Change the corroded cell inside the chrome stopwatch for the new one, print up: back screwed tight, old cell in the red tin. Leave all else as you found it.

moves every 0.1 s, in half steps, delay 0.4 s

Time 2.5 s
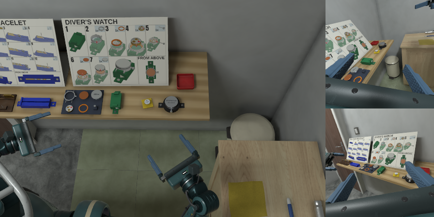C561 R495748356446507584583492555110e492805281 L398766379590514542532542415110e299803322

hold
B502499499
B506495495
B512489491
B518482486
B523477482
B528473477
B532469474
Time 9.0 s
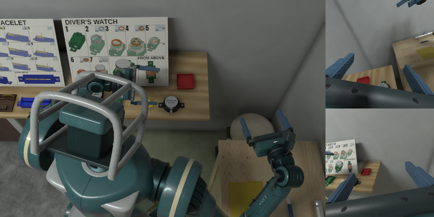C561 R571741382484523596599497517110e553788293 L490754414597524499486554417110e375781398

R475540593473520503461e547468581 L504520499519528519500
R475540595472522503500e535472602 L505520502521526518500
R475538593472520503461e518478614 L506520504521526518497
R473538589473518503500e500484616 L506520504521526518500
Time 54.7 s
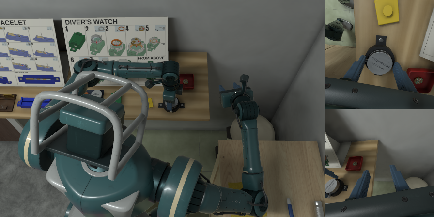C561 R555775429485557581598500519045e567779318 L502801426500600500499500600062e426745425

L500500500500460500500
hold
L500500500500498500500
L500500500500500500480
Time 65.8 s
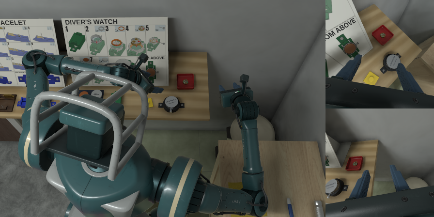C561 R555775429484557581598500519045e567779318 L485774433552577538558501419079e383735427

hold
hold
hold
hold
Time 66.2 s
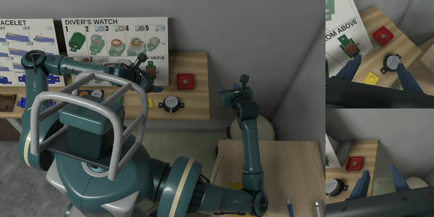C561 R555775429485557581598500519045e567779318 L486774433551577538558501419079e383735427

hold
hold
hold
hold
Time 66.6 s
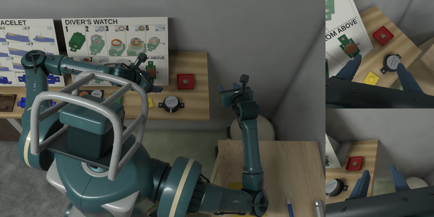C561 R555775429485557581598500519045e567779318 L486774433551577538558501419079e383735427

done
